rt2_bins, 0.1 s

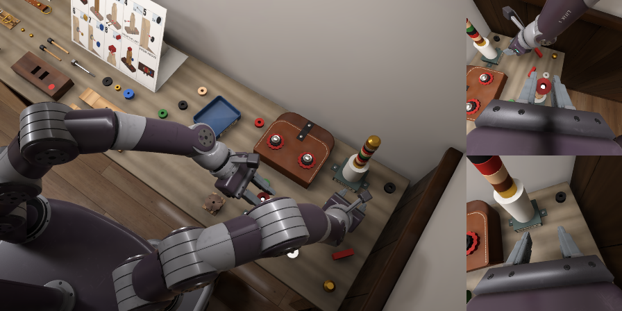R 507 -533 75, 68 -20 -70, -27 -96 0, 53. L 351 -325 263, -3 -74 -68, -100 5 -1, 31. Base. Camera 99 -408 1104, 35 22 -91, 45 -89 -4

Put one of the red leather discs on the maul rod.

0 128 128 128 128 128 128 111 128 128 121 128 128 128 255 128 128 128
